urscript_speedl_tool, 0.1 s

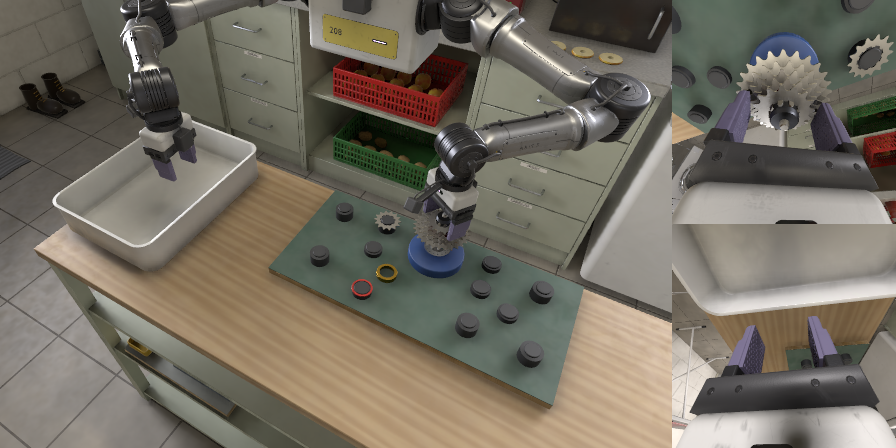R -330 622 769, 0 100 0, 45 0 89, 55. L 220 678 666, 0 100 0, -42 0 91, 76. Base. Camera 813, 0 72 69, 100 0 0

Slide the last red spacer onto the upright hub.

speedl(in_tool([0.000, 0.000, 0.000, 0.00, 0.00, 0.00]), a=5) # right
rq_move(106) # right
speedl(in_tool([0.011, -0.001, -0.052, 0.00, 0.00, 0.00]), a=5) # left
rq_move(49) # left
set_base([0.000, 0.000, 0.00])
